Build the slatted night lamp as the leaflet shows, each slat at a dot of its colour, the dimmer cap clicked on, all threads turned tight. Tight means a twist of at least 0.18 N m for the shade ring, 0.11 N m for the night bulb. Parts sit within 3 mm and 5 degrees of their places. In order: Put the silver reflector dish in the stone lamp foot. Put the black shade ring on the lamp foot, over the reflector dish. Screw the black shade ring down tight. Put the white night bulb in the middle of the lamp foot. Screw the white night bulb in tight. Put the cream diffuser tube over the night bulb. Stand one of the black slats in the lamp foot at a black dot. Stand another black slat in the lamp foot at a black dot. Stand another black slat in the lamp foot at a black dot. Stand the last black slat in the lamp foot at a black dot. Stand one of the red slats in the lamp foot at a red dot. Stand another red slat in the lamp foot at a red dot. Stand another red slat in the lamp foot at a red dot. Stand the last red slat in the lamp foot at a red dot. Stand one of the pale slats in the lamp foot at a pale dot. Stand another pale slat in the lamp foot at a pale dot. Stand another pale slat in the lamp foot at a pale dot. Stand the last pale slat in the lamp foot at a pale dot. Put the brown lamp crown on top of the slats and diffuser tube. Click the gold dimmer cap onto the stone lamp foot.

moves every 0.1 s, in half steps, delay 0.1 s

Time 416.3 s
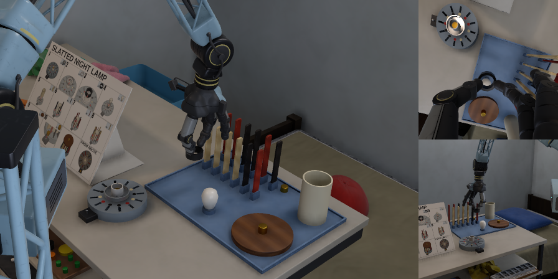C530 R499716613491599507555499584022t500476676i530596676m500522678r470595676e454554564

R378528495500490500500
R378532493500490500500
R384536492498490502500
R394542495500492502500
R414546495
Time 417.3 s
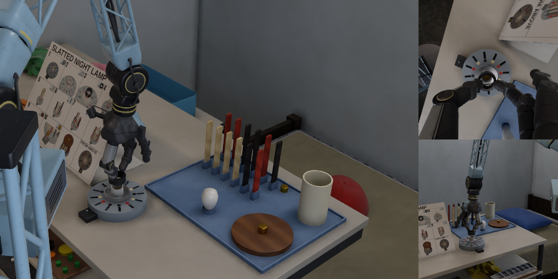C530 R451736610490599505544500590022t500476676i530596676m500522678r470595676e438559573

hold
hold
hold
R500502500
R500504498
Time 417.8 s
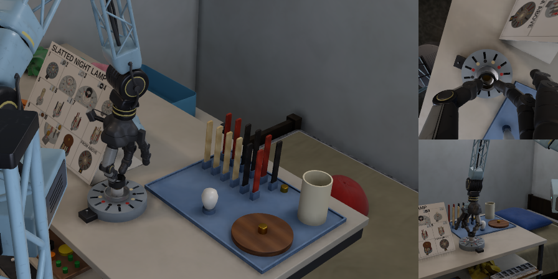C530 R451738610490599505544500590022t500476676i530596676m500522678r470595676e439560573

R500508498
R500510498
R500510500
R500510500
R500510500
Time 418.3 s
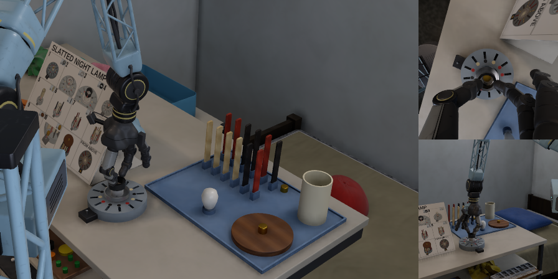C530 R451740610490599505544500590022t500476676i530596676m500522678r470595676e441562574

R500510500
R500510500
R500510500
R500510500
R500508500
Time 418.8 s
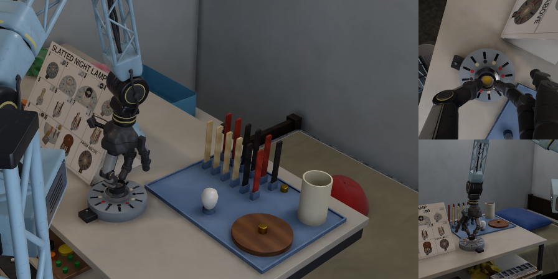C530 R451743610490599505544500590022t500476676i530596676m500522678r470595676e442564575

R500506500
R500502500
R500500500
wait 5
Rt500505499m500491497r500501500
Rt500494503i500506496m500506503r500508496
Rt500464508i500515491m500533507r500517491
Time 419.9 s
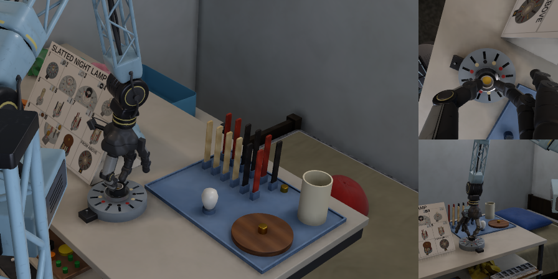C530 R451744610490599505544500590022t500476676i530596676m500521678r470595676e442565575

Rt500446505i500519489m500555504r500521487
Rt500440500i500521486m500553499r500520487
Rt500455493i500516488m500537494r500515488
Rm500523494r500510492
hold
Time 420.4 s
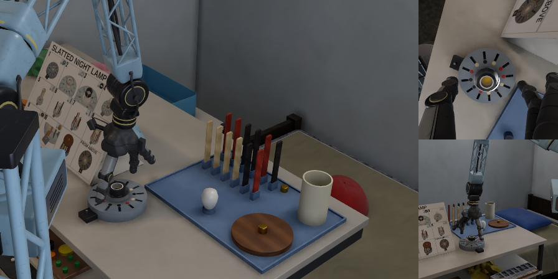C530 R451744610490599505544500590141t500416680i530621660m500580681r470622660e442565575

Rt500494497r500505496
Rt500500498m500498499r500502498
R498504500498502496500t500504499m500493500
R498508500497502492500t500508500m500490500
R496510502495500489500t500510500m500490500
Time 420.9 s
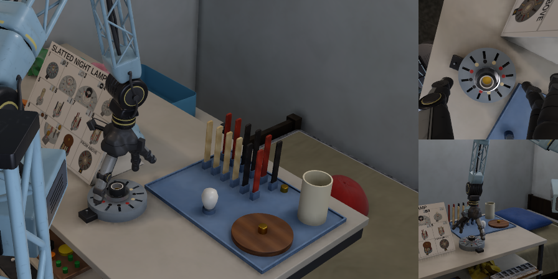C530 R451745610492600504545500589146t500413676i530624657m500582679r470623659e438566577

R498508502495498489500t500511500m500489500
R500510500495498489500t500509499m500489499
R500512500497500492500t500507499m500489499
R498508500t500506500m500490500
Rt500506500m500490500
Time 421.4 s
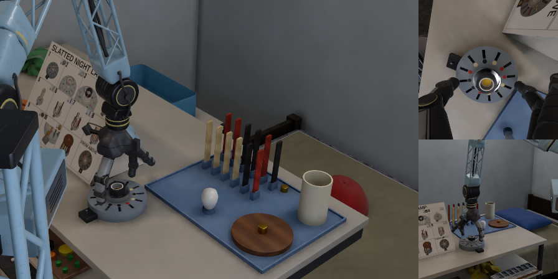C530 R451747610499600501544500590119t500425676i530624657m500567678r470622659e428569580

Rt500507500m500489500
Rt500509500m500488500
Rt500509500m500488500
Rt500509500m500488497
Rt500509500m500488492
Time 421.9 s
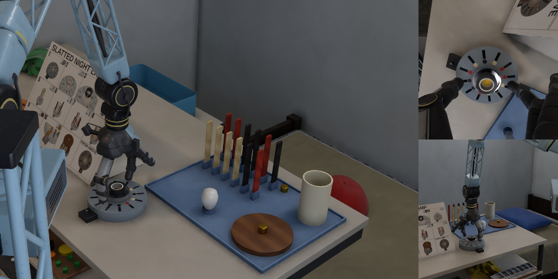C530 R451747610499600501544500590093t500435676i530624657m500551678r470622659e427569581

Rt500509500m500488487
Rt500510500m500492488
Rt500510500
Rt500509497m500497494
Rt500510492
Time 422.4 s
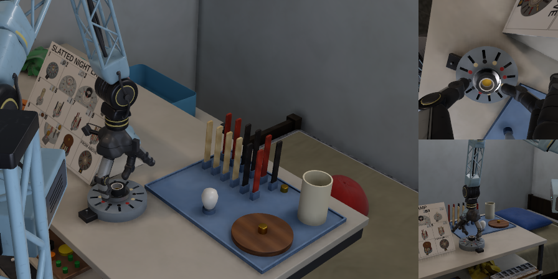C530 R451747610499600501544500590065t500448676i530624657m500536663r470622659e427569581

Rt500511487
Rt500511484m500500499
Rt500509494i500499501m500496498r500502498
Rt500497502i500501499m500501500
Rt500498500m500501500
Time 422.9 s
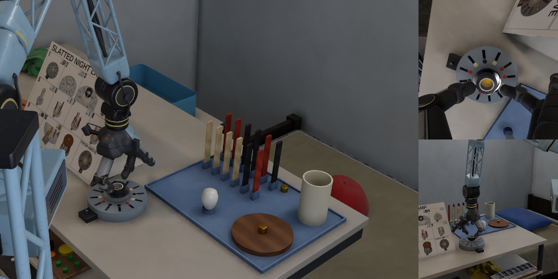C530 R451747610499600501544500590046t500464661i530624658m500533659r470622659e427569581

Rt500501496i500501499m500501500
Rt500504499i500496503m500493498r500501499
R500502500t500500498i500500501m500501500r500503497
R500504500t500500499m500502501r500504496
R500506500t500500497
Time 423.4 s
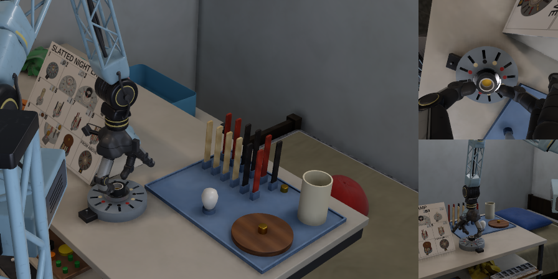C530 R451747610499600501544500590045t500463661i530623658m500531659r470621661e427569581

R500506500
R500506500i500501499
hold
hold
hold
R500500498498500498500t500502500m500497500r500504497
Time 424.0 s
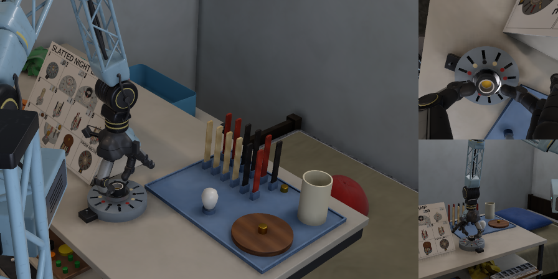C530 R451749610499600501544500590048t500464658i530624657m500534660r470621660e428570581

Rt500504500m500495500
R498500500m500495500
Rm500495500
Rm500495500
Rt500503499i500499501m500498499r500499501
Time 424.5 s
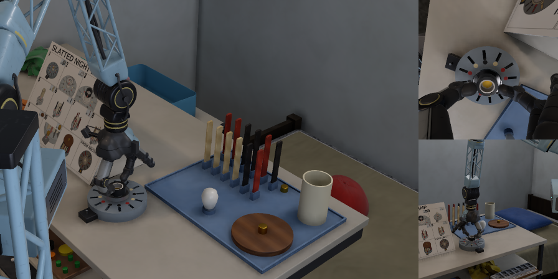C530 R451749610500600500544500590040t500466658i530625657m500530660r470624657e426571582

Rt500505498i500495504m500496498r500495505
R500500500500508500500t500506498i500493506m500495497r500493506
R502500500500548500500i500492506r500492506
R502500500500588500500t500507498i500492506m500493498r500490507
R502500500500608498500i500492506r500493505
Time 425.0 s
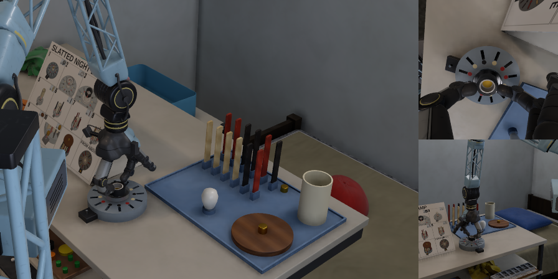C530 R451749610500600500557500582037t500467658i530619662m500527659r470616664e424571582

R502500500500612498500i500492505
R500502500500608498500i500492505r500501499e434520511
R500502500500604500500t500507497i500492505
R502502500500600500500i500492504r500503498
R502502500498596498500i500492504m500493497
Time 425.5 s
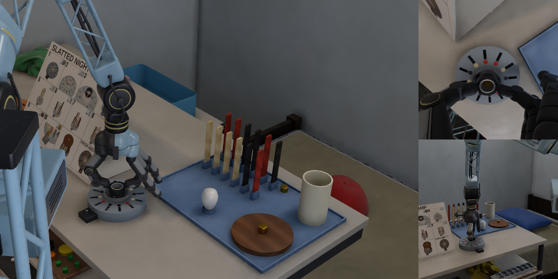C530 R451749609500600500600500498037t500467659i530607669m500527660r470604673e410575584

R500502500498594498500i500493504r500504497
R500502500500592498500e451522505
R502500500500590500500i500496503
R502500500500588500500i500496502
R500502500500588498500
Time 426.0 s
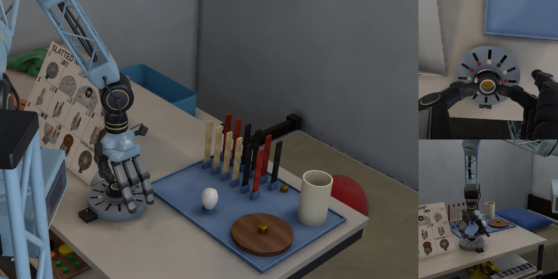C530 R451749609499600500563500423037t500468658i530598675m500528660r470602674e398580586

R500502498500588498500e459524504
R500500498498586500500e449534505
R500500500498586500500
R500500500500586498500
R500500500500584498500e478514500
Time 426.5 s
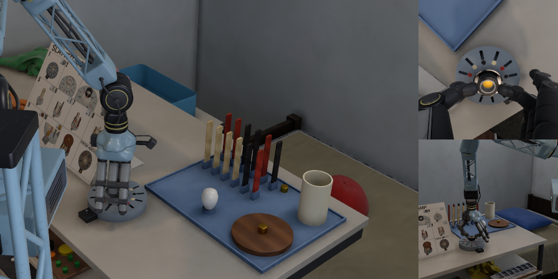C530 R450749609499600500488500401037t500468658i530595676m500528660r470602674e388586586

R500500500500576500500
R500500500500548500500
hold
R500500500500502500500
hold
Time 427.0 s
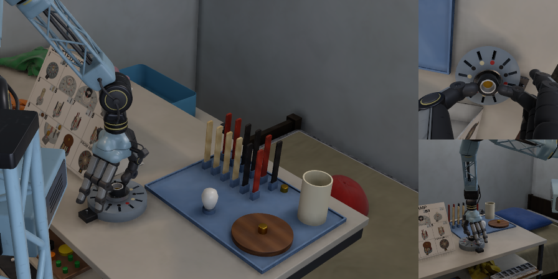C530 R450749609500600500439500421037t500468658i530595676m500528660r470602674e384588586

Rt500504499m500494498r500505497
Rt500501499m500498499r500502499
Rt500499500m500501500r500501500
hold
Rt500498500m500502500
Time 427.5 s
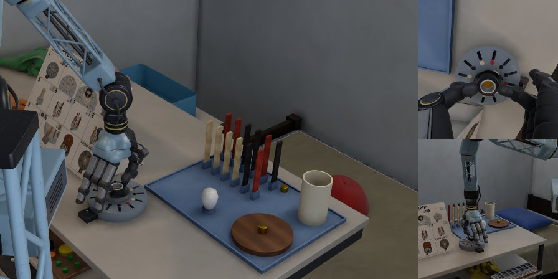C530 R450749609500600500439500421038t500468658i530595676m500529660r470602674e384588586

Rt500497500i500509496m500503500r500506496
Rt500495500i500517491m500505500r500514491
Rt500496500i500517491
Ri500516489m500503500r500512491
Rt500499500i500514489r500510492
R500500498500494500500i500511491r500509493
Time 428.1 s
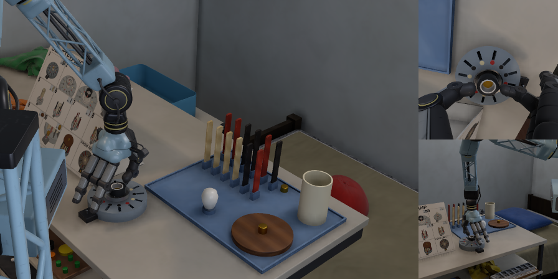C530 R450749609500600500439500421047t500464658i530612667m500534660r470615665e384588586

R500498498500464500500i500508494e532474497
R500496498500430500500i500504497r500503497
R504492500500414500500r500502498
R500494500500412500500r500503497
R498494500500412500500r500504496
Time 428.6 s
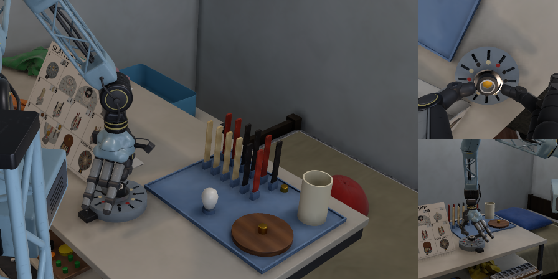C530 R451748608500600500478500402048t500463658i530624657m500534660r470622660e391583586

R502496498500412500500
R502498498500412500500
R500500500500412500500r500503497e534484498
R500500502500410500500
R502500502500408502500
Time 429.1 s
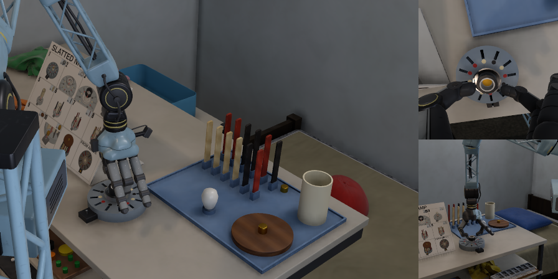C530 R451748608501600500556500417048t500463658i530624657m500534660r470622660e400577585

R502498500500406502500
R502500500500402502500r500503497
R500504500500398500500
R500506502500396500500
R500506502500396502500r500503497
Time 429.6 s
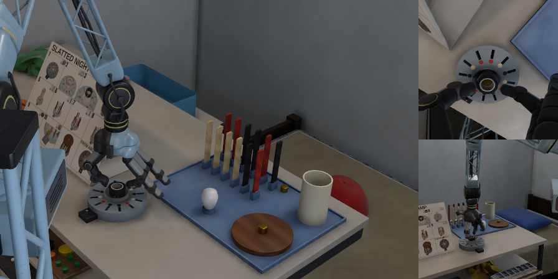C530 R451748609501600500600499493048t500463658i530624657m500534660r470620661e414572583

R500506500500396502500
R500504500500394502500
R498500500500410502500r500503497
R500498500500452502500
Rr500503497
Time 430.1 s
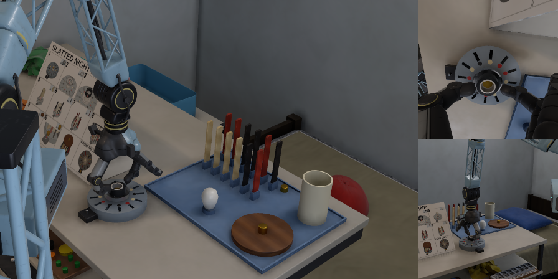C530 R451749609500600500564500577048t500463658i530624657m500534660r470619662e428570581

R500500500r500503497
Rr500503497
hold
R500500502r500505496
R500500504r500506495
